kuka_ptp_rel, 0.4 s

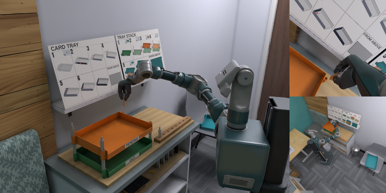R joints 113 61 -89 96 66 -83 53, 612 -322 1048, 15 -5 -99, 93 -34 16, 8, tips 14 34 124, 21 56 125, 4 57 125, -13 51 122, -28 53 109. Torso joints 541. Base. Camera 172 913 1566, 23 -90 -36, -97 -25 0

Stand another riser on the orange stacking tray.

PTP_REL {A1 -1.83, A2 -1.50, A3 -0.66, A4 -1.19, A5 -2.31, A6 0.26, A7 2.74}
GRIP(0.0)
SET_thumb({thumb_x 0.6, thumb_y -3.3, thumb_z 1.1})
SET_index({index_x -0.2, index_y 1.5, index_z 0.2})
